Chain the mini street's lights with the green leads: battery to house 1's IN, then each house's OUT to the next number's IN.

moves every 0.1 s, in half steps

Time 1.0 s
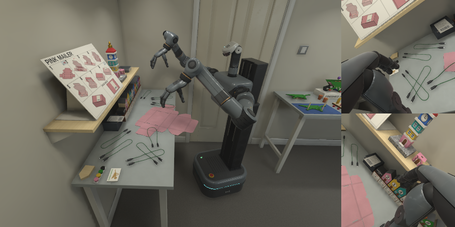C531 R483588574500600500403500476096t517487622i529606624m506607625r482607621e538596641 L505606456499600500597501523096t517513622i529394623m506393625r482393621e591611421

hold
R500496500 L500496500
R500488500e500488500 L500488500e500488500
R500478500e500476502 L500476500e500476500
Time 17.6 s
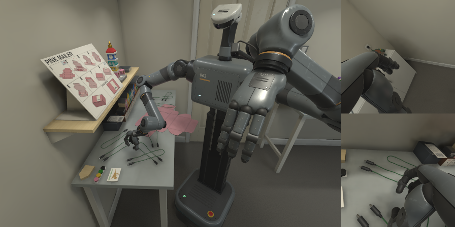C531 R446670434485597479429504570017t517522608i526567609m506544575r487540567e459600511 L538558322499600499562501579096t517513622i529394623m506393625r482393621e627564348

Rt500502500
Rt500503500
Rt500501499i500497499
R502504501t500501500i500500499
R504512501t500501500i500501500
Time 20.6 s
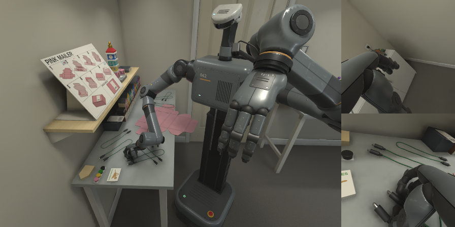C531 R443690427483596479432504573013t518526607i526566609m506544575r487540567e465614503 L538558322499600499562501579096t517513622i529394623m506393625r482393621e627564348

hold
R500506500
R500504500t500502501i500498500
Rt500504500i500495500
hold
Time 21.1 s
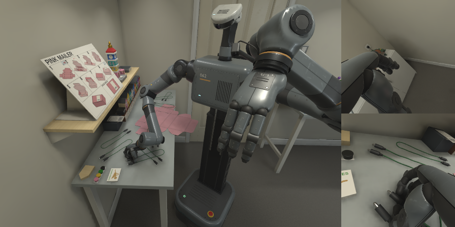C531 R443690427483596480432504573009t517528607i525563609m506544575r487540567e465614503 L538558322499600499562501579096t517513622i529394623m506393625r482393621e627564348

Rt500504500i500495500
R499504502i500495500
Ri500495500
Rt500502501i500495500
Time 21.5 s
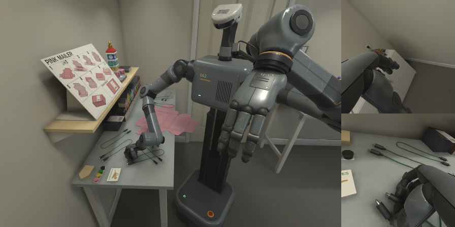C531 R443690427483596480432504573004t517531607i525557609m506544575r487540567e465614502 L538558322499600499562501579096t517513622i529394623m506393625r482393621e627564348

Rt500503501i500501500
Rt500501500i500498499m500499499r500500499
R499504502t500503499i499495498m500500497r500500497
Rm500500497
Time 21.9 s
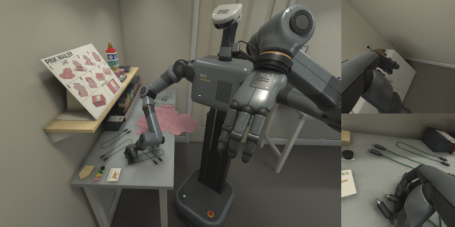C531 R443690427483596480432503573002t517532607i525555609m506544573r487540565e465614502 L538558322499600499562501579096t517513622i529394623m506393625r482393621e627564348

R499500502t500503499m500500497r500500497
R499496502t501504499i500496498m500500497r500500497
R499488502m500500497r500500497
R500482500m500500497r500500497
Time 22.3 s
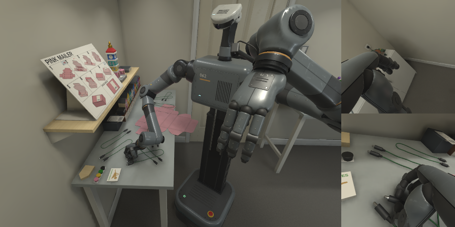C531 R443688427483597480432503573001t517532607i525555609m506544570r487540561e465613503 L537558322499600499562501579096t517513622i529394623m506393625r482393621e627564348

R502480501
R502484501t501504499m500500497r500501498
R500490500
hold
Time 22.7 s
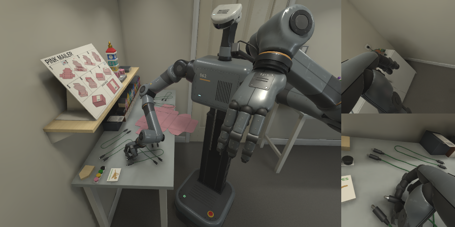C531 R443685427483597480432503573001t517532607i525555609m506544566r487541559e464613504 L538558322499600499562501579096t517513622i529394623m506393625r482393621e627564348

hold
hold
hold
hold
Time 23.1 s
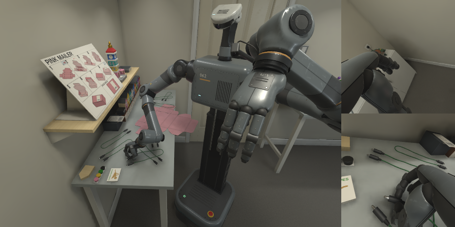C531 R443685427483597480432503573001t517532607i525555609m506544566r487541559e464613503 L538558322499600499562501579096t517513622i529394623m506393625r482393621e627564348

R496496499t501505498i499495497m500501498r500501498
R487492501
R472490502t502506498i500494497
R459494502m500500499
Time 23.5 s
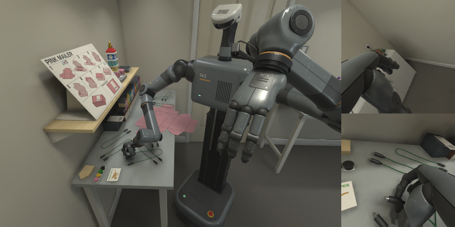C531 R439684427483597480432503573000t516533607i525554608m506545564r486542557e463611504 L538558322499600499562501579096t517513622i529394623m506393625r482393621e627564348

R459506502
R466520502
R482524501
R494524501
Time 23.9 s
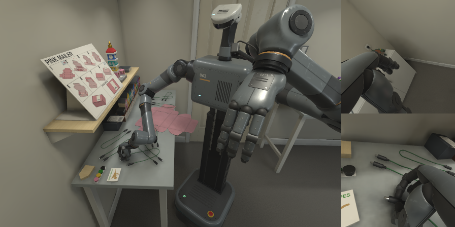C531 R433688428483597480432503573000t516533607i525554609m506545564r486542557e463611503 L537558322499600499562501579096t517513622i529394623m506393625r482393621e627564348

R500518500
R501510498
R500504500
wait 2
Rt501503499i500497499
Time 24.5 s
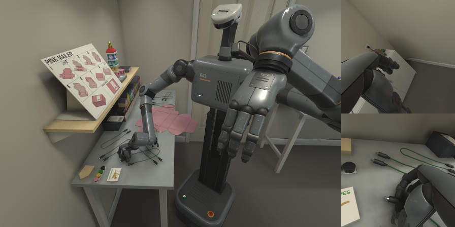C531 R433689428483596480432503573000t516533607i525554609m506545564r486542557e464612503 L538558322499600499562501579096t517513622i529394623m506393625r482393621e627564348

Rt500500501i500499500
Rt500499500i500501500
Rt500498500i500502500
Rt500497500i500502500
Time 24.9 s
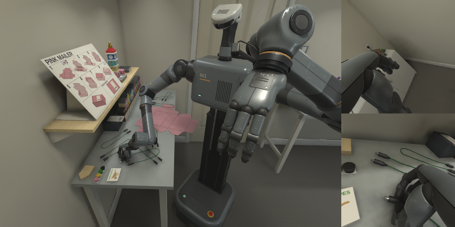C531 R433689428483596480432503573002t516532607i525556609m506545564r486542557e464612503 L538558322499600499562501579096t517513622i529394623m506393625r482393621e627564348

Rt500497500i500503499
Rt500491502i501510500m500499504r500499504
Rt501491502i501510500m500500506r500499505
Rt501492501i500506500m500500506r500499505
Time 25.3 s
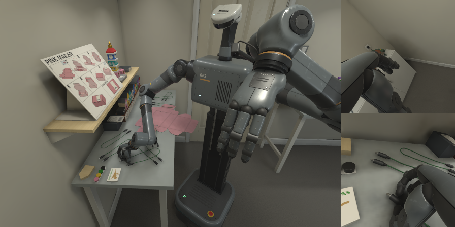C531 R433689428483596480432503573013t517525607i526564609m506544567r487541560e464612503 L538558322499600499562501579096t517513622i529394623m506393625r482393621e627564348

Rt501495501m500500506r500499505
R500498500m500499505r500499505
R500492500e493492500
R502482501t500500501m500500502
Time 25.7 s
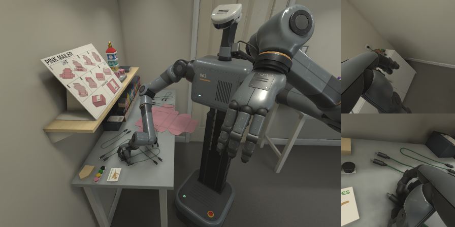C531 R433689428483597480432503573018t518521608i526566609m506544574r487540566e463612503 L538558322499600499562501579096t517513622i529394623m506393625r482393621e627564348

R505472506t500504500
R515470513t500506499
R520468520
R522472521
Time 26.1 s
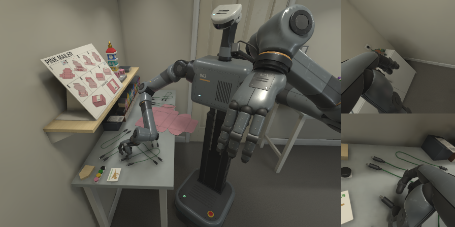C531 R436683430483596480432503573013t518526607i526566609m506544575r487540567e462609507 L538558322499600499562501579096t517513622i529394623m506393625r482393621e627564348

R517480517
R512488511
hold
hold
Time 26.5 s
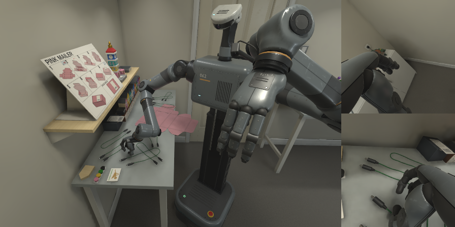C531 R438680433483596480432503573012t518527607i526566609m506544575r487540567e462607510 L538558322499600499562501579096t517513622i529394623m506393625r482393621e627564348

hold
R503498500496502502500
R506496499494506505500
R508494499488510509500
R511492498486514512500e525528511
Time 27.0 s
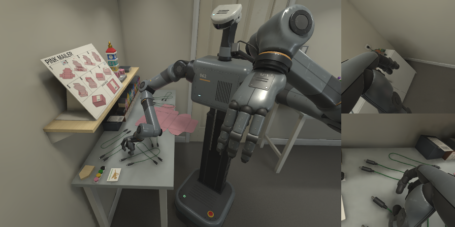C531 R439679433479595476435504576012t518527607i526566609m506544575r487540567e463608510 L538558322499600499562501579096t517513622i529394623m506393625r482393621e627564348

R513494499485516514500e536540512
R514496498484516515500e538542508
R511504498488514513500e532534504
R507510500491510508500e524528501
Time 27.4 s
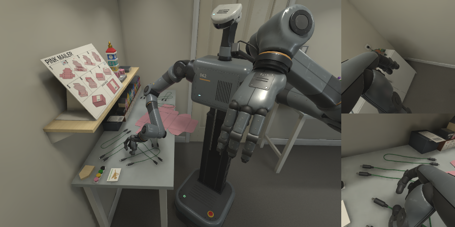C531 R441678432466589470444507582012t518527607i526566609m506544575r487540567e471616512 L538558322499600499562501579096t517513622i529394623m506393625r482393621e627564348

R503514500e519520501
R501512498499502502500e514516501
R500506500e510508500
hold
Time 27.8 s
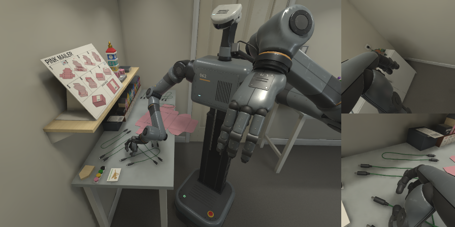C531 R441680432464588469446507584012t518527607i526566609m506544575r487540567e474620512 L537558322499600499562501579096t517513622i529394623m506393625r482393621e627564348

hold
hold
R495506496
R488512493500498500500e509512494
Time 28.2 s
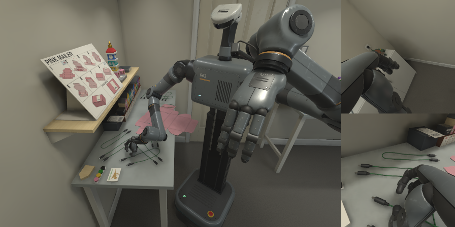C531 R441681431464588469445507583012t518527607i526566609m506544575r487540567e474620512 L538558322499600499562501579096t517513622i529394623m506393625r482393621e627564348

R479522487e517522490
R473528485e522526484
R473528485e523524482
R480526490499498502500e523522485
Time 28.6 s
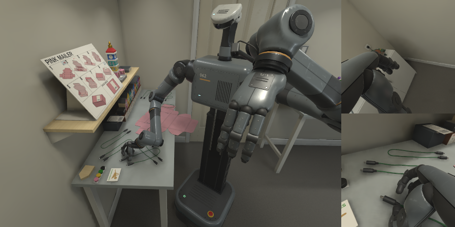C531 R435687428464588468445507583012t518527607i526566609m506544575r487540567e478625509 L537558322499600499562501579096t517513622i529394623m506393625r482393621e627564348

R489524495e521520491
R497520498e518516493
R500514500e516512495
R502512501e515510496
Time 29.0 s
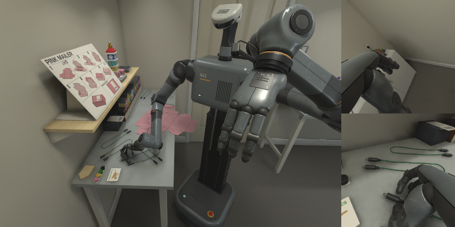C531 R434689428464587468444507583011t518527606i526566609m506544575r487540567e482628507 L538558322499600499562501579096t517513622i529394623m506393625r482393621e627564348

Rt499500501e510508497
hold
Rt498499502
hold
hold
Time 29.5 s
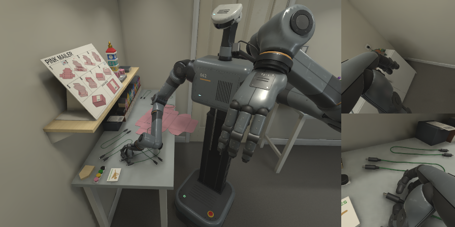C531 R434689428464587467444507582011t518528607i526566609m506544575r487540567e483629507 L538558322499600499562501579096t517513622i529394623m506393625r482393621e627564348

R500508500
R500506500t498501501i500498500e511508495
Rt499503501i500495500e514510495
R502506501t499503501
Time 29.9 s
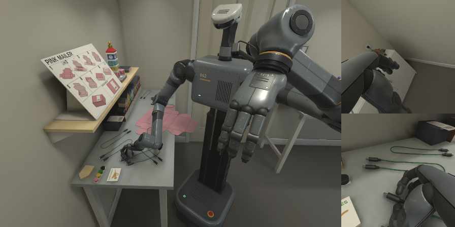C531 R434689427464587467444508582008t518529607i525563609m506544575r487540567e485630507 L538558322499600499562501579096t517513622i529394623m506393625r482393621e627564348

Ri500495500
Ri499495500
Rt499502500
Ri499495500
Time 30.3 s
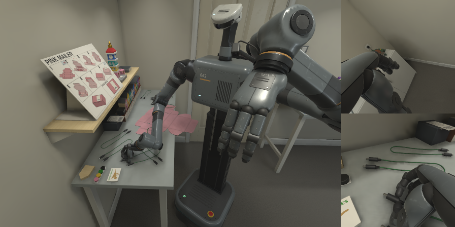C531 R434689427464587467444508582003t518531607i525557609m506544575r487540567e485630507 L538558322499600499562501579096t517513622i529394623m506393625r482393621e627564348

Rt499503501i499495500
Rt499500500i500499499
Rt500502500i500498498m500500497r500500498
Rt500502499r500500497
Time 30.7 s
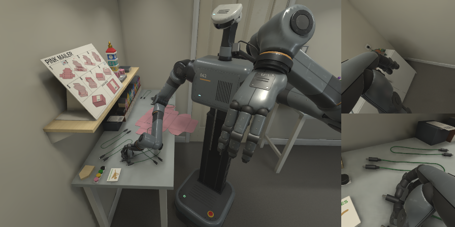C531 R434689427464587467444507583002t518532606i525556608m506544573r487540566e485630507 L538558322499600499562501579096t517513622i529394623m506393625r482393621e627564348

R499504502t500504500i500496499m500500497r500500497
R499500502m500500497r500500497e510506497
R502492501m500500497r500500497e516510499
R502484501t500504499i500496498m500500497r500500497e514508501
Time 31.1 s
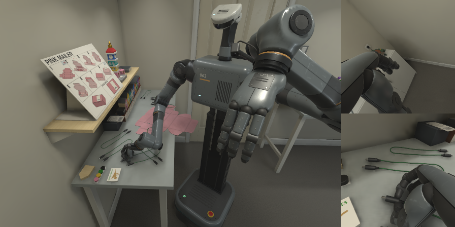C531 R434688427464587468444507583001t518533607i525555609m506544569r487540562e487631507 L537558322499600499562501579096t517513622i529394623m506393625r482393621e627564348

R500480500m500500497r500500497e513506499
R500482500t500502499i500497498r500501498e511506498
Rr500501500
Rm500500501
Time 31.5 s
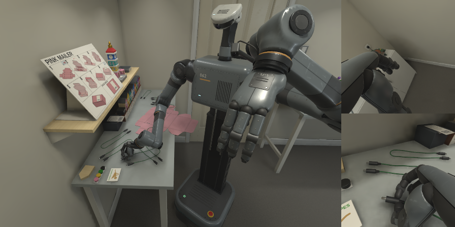C531 R434685427464587468444507583001t517532607i525555609m506544567r487541560e489632507 L538558322499600499562501579096t517513622i529394623m506393625r482393621e627564348

R499500502i500498499r500500501
hold
R500498500t502504499i500497499
R502492501t502505499i500496498m500500499r500500499
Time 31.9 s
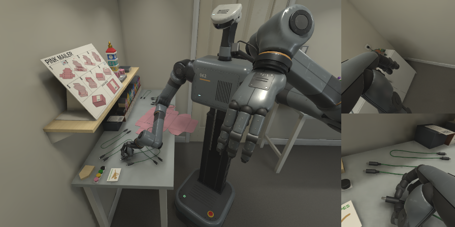C531 R434685427464587468444507583000t517533607i525555609m506544568r487541560e489632507 L538558322499600499562501579096t517513622i529394623m506393625r482393621e627564348

R502482504500502500500i500495497m500500497r500501498e513506499
R501474516503504500500t501505498e525510506
R502472531501506498500t501505498m500500497r500501498e525508516
R501478556501512498500m500501498r500501498e536508532
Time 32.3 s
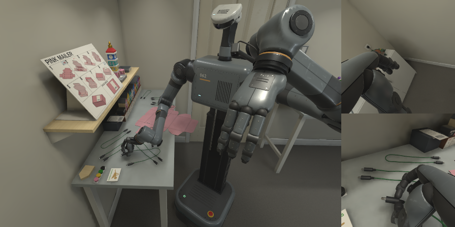C531 R435680432463588469447507585000t517533607i525555609m506544565r487542558e493634509 L538558322499600500562501579096t517513622i529394623m506393625r482393621e627564348

R501486573500516500500e542504541
R503492584500518500500t502506498i500494497e551502542
R503492587501518498500t502505498e555502540
R503492587503518500500t502506498
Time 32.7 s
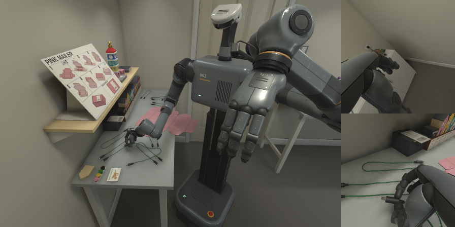C531 R435677451460588475459507591000t517533607i525555609m506545564r486543557e504634518 L538558322499600499562501579096t517513622i529394623m506393625r482393621e627564348

R502494586503518500500t502505498
R502494586501518498500
R502494586501518498500e544488535
R503494587501518498500e553492526
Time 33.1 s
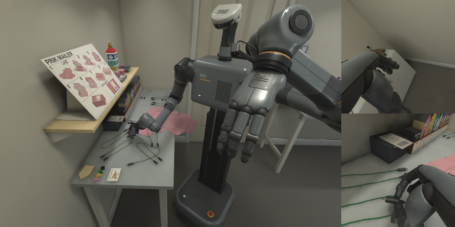C531 R435676469458589481471507595000t517533607i525555609m506545564r486543557e512632527 L537558322499600499562501579096t517513622i529394623m506393625r482393621e627564348

R503494587501518498500t502506498
R501494590501518498500t502505498
R501498590501518498500
R499502593501520498500
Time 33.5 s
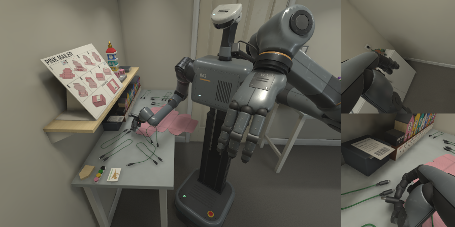C531 R436675489458590487484507598000t517533607i525555609m506545564r486543557e522628533 L538558322499600500562501579096t517513622i529394623m506393625r482393621e627564348

R498502598501520498500e528478530
R500504599501520498500e525476531
R500504599501520498500e525478523
R498506600501522498500e524480518
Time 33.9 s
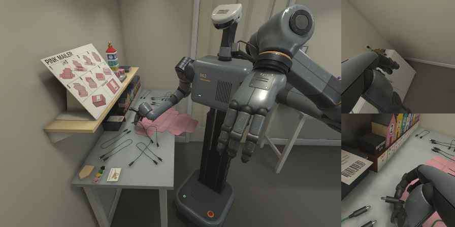C531 R436676510457590493499507600000t517533607i525555609m506545564r486543557e528624539 L538558322499600499562501579096t517513622i529394623m506393625r482393621e627564348

R498506600501522498500e521482515
R500504599501520498500e518484516
R498504598500520497500e513486512
R494508590500518497500e506490509
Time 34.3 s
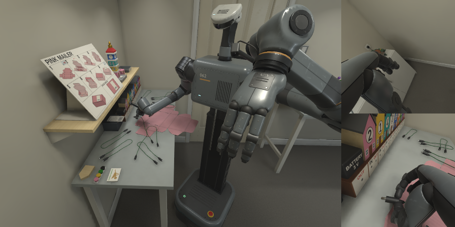C531 R435677529458591499513507599000t517533607i525555609m506545564r486543557e532620542 L538558322499600499562501579096t517513622i529394623m506393625r482393621e627564348

R490510572501516498500t502506498e496496505
R483514550t502505498
R477516528500506500500
R480514510
